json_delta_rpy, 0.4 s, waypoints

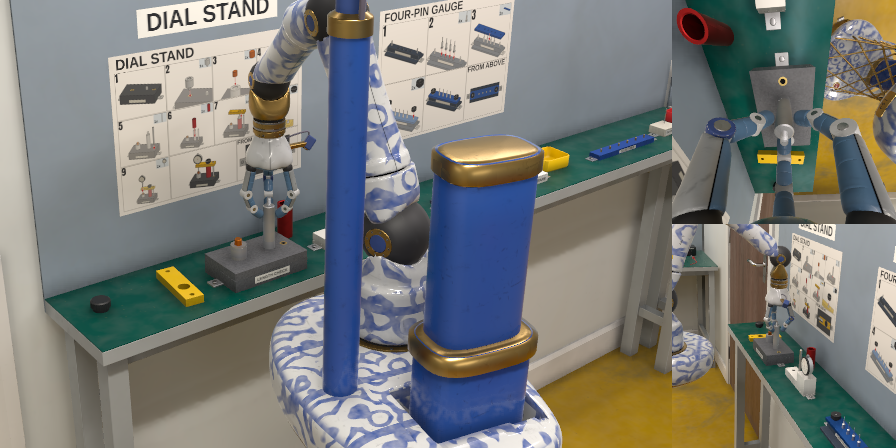R 452 47 123, 0 1 -100, -94 35 1, 27, tips 0 -21 146, 19 11 146, -18 11 147. Base. Camera -1149 717 895, 81 -41 -42, -44 -90 2

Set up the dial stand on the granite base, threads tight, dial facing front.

{"arm": {"position": {"x": 0.0, "y": 0.1, "z": -0.3}, "rotation": {"roll": 0.0, "pitch": 0.0, "yaw": -8.6}, "grip": 0.03, "thumb": {"thumb_x": 0.0, "thumb_y": 6.7, "thumb_z": 0.0}, "index": {"index_x": -5.4, "index_y": -2.7, "index_z": 0.1}, "middle": {"middle_x": 4.9, "middle_y": -3.1, "middle_z": -0.3}}}
